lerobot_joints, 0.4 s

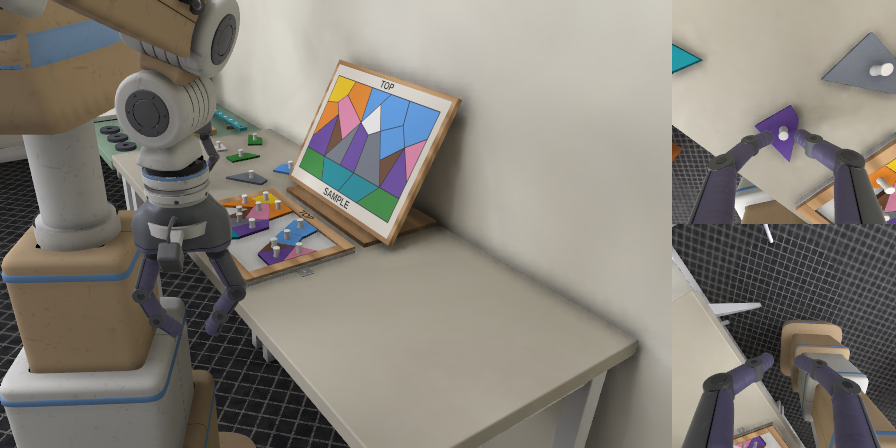R joints 97 60 -123 135 -67 -17 -19, 236 -341 156, 0 0 -100, -100 0 0, 23, tips 0 -20 146, 0 20 146. L joints 58 73 -124 126 -34 -41 -69, 125 381 34, 0 0 -100, 97 -22 0, 23, tips 0 20 146, 0 -19 147. Torso joints 643. Base. Camera 343 -848 528, 7 89 -45, 100 -7 2
{"right_j1.pos": 96.8, "right_j2.pos": 60.0, "right_j3.pos": -123.3, "right_j4.pos": 135.3, "right_j5.pos": -67.2, "right_j6.pos": -16.9, "right_j7.pos": -19.4, "right_grip.pos": 18, "right_thumb_x.pos": 0.0, "right_thumb_y.pos": -20.1, "right_thumb_z.pos": 146.4, "right_index_x.pos": 0.0, "right_index_y.pos": 19.7, "right_index_z.pos": 146.3, "left_j1.pos": 58.1, "left_j2.pos": 73.2, "left_j3.pos": -123.6, "left_j4.pos": 126.3, "left_j5.pos": -33.6, "left_j6.pos": -40.8, "left_j7.pos": -69.3, "left_grip.pos": 18, "left_thumb_x.pos": 0.0, "left_thumb_y.pos": 20.1, "left_thumb_z.pos": 146.2, "left_index_x.pos": 0.0, "left_index_y.pos": -19.2, "left_index_z.pos": 146.6, "t1.pos": 642.5, "forward.pos": 0.0, "left.pos": 0.0, "turn_left.pos": 0.0}

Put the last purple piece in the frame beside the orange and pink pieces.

{"right_j1.pos": 96.8, "right_j2.pos": 60.0, "right_j3.pos": -123.3, "right_j4.pos": 135.3, "right_j5.pos": -67.2, "right_j6.pos": -16.9, "right_j7.pos": -19.4, "right_grip.pos": 18, "right_thumb_x.pos": 0.0, "right_thumb_y.pos": -20.3, "right_thumb_z.pos": 146.4, "right_index_x.pos": 0.0, "right_index_y.pos": 19.8, "right_index_z.pos": 146.3, "left_j1.pos": 56.8, "left_j2.pos": 72.2, "left_j3.pos": -123.6, "left_j4.pos": 124.4, "left_j5.pos": -31.7, "left_j6.pos": -40.5, "left_j7.pos": -70.4, "left_grip.pos": 18, "left_thumb_x.pos": 0.0, "left_thumb_y.pos": 20.4, "left_thumb_z.pos": 146.2, "left_index_x.pos": 0.0, "left_index_y.pos": -19.3, "left_index_z.pos": 146.6, "t1.pos": 642.5, "forward.pos": 0.0, "left.pos": 0.0, "turn_left.pos": 0.0}
